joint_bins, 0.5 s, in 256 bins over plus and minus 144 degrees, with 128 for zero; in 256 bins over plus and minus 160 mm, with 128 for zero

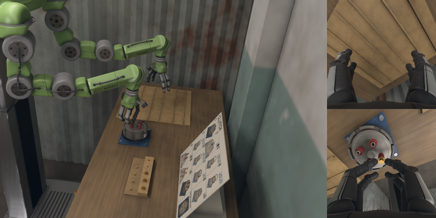R joints -20 -7 78 34 131 139 -97, 487 -29 102, -9 4 -99, -43 -90 0, 14, tips 19 -15 147, 18 15 146, -18 16 146, -18 -16 146. L joints 16 19 56 30 49 -133 -12, 593 342 122, 0 0 -100, -71 71 0, 126, tips 18 76 146, 18 -76 146, -18 -71 147, -18 72 147. Torso joints 771. Base. Camera 716 -1354 975, -4 86 -51, 99 9 8

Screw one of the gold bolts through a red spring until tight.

127 127 135 117 127 123 82 29 128 128 128 128 128 128 128 128 128 128 128 128 128 128 128 128 128 128 128 255 128 128 128 128 128 128 128 128 128 128 128 128 128 128 128 128
